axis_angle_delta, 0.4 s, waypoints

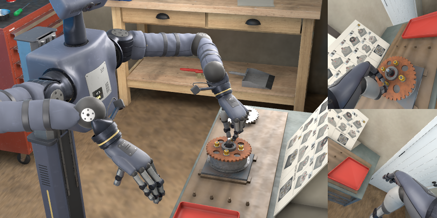R 469 -396 1106, 0 0 -100, 100 0 0, 96, tips 15 -12 123, 21 106 124, 4 106 125, -13 107 122, -28 104 102. L 542 120 970, -1 0 -100, -89 45 1, 0, tips 16 -36 124, 16 -59 125, 6 -44 66, -10 -40 58, -21 -41 53. Base. Camera 939 -1207 1826, -38 79 -48, 91 42 -4

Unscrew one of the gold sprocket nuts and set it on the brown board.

right position: 0.0 0.0 0.0
left position: 0.1 0.0 -0.1; rotation: 0.00 -0.01 1.00 47.8; gripper: 0.0; thumb: 0.1 -1.1 -0.4; index: 0.2 1.4 -0.5; middle: 0.0 0.0 -0.3; ring: 0.0 -0.1 -0.1; little: 0.0 -0.1 -0.2
base: 0.0 0.0 0.0
